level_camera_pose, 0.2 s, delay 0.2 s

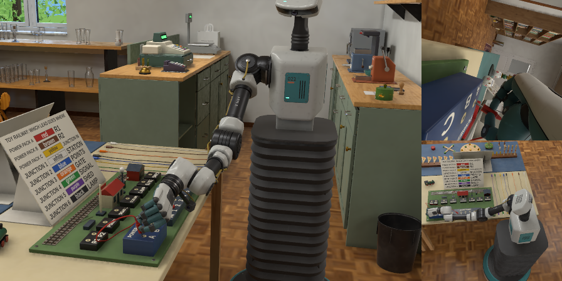R -184 570 1202, -82 45 -37, 41 0 -91, 0, tips 19 35 106, 19 56 108, 7 45 62, -10 43 56, -22 42 51. Base. Camera 1416, 1 26 96, 100 -2 0
R454642551418545463541500409000t500500500i500500500m500500500r500500500l500500500 B500500500

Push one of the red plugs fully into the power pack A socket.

R455642552418545464541500409000t501509496i503490493r500500499
